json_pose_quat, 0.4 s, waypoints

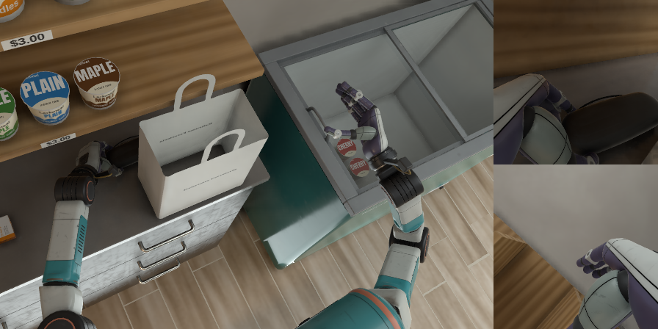R 495 -298 1297, 72 69 5, 68 -72 15, 93, tips 15 -10 122, 21 103 119, 4 105 123, -13 105 119, -28 101 98. L 735 123 906, 1 -61 -79, -100 1 -2, 30, tips 15 -12 122, 15 -82 123, 7 -33 78, -8 -29 71, -17 -31 63. Camera 203 293 2103, 28 -37 -89, -46 -86 22
{"right": {"position": [0.495, -0.298, 1.297], "rotation": [0.219, -0.620, -0.304, -0.690], "gripper": 0.093, "thumb": [0.015, -0.010, 0.122], "index": [0.021, 0.103, 0.119], "middle": [0.004, 0.105, 0.123], "ring": [-0.013, 0.105, 0.119], "little": [-0.028, 0.101, 0.098]}, "left": {"position": [0.735, 0.123, 0.906], "rotation": [0.222, 0.664, -0.674, 0.236], "gripper": 0.030, "thumb": [0.015, -0.012, 0.122], "index": [0.015, -0.082, 0.123], "middle": [0.007, -0.033, 0.078], "ring": [-0.008, -0.029, 0.071], "little": [-0.017, -0.031, 0.063]}}

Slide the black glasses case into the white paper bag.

{"left": {"position": [0.736, 0.126, 0.919], "rotation": [0.244, 0.655, -0.666, 0.260], "gripper": 0.015, "thumb": [0.015, -0.017, 0.121], "index": [0.015, -0.075, 0.123], "middle": [0.007, -0.033, 0.077], "ring": [-0.008, -0.029, 0.069]}}
